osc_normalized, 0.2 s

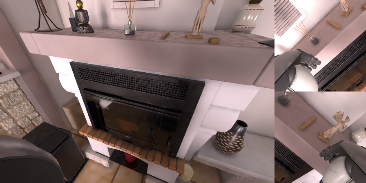R 433 -1 1577, 0 4 -100, 100 0 0, 80, tips 13 -7 104, 18 85 105, 3 86 105, -10 86 102, -24 85 87. L 321 295 1612, 1 -1 -100, -100 2 -1, 81, tips 13 8 104, 18 -86 105, 3 -86 105, -10 -87 102, -23 -86 87. Camera 121 32 1508, 77 29 -56, 35 -94 0

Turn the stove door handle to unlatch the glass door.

[0.014, -0.215, -0.181, 0.196, 0.019, 0.001, -0.52, 0.001, 0.044, -0.001, 0.000, -0.041, 0.000, 0.000, -0.048, 0.000, 0.001, -0.044, 0.001, 0.001, -0.018, 0.009, 0.056, 0.044, -0.127, -0.069, -0.041, -0.092, -0.82, 0.001, -0.020, -0.002, 0.000, 0.019, 0.000, 0.000, 0.020, 0.000, 0.000, 0.022, 0.001, 0.000, 0.000, 0.000]
